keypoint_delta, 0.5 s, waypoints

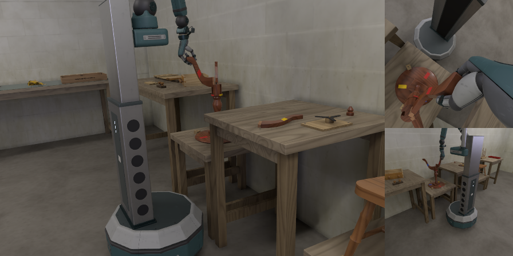R -7 90 1892, 59 77 24, -73 64 -24, 15, tips 16 25 124, 15 65 125, 7 46 62. Base. Camera 1154, -2 26 97, 100 6 0

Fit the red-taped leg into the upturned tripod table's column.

R498507503503497502496502500t500500500i500500500m500500500
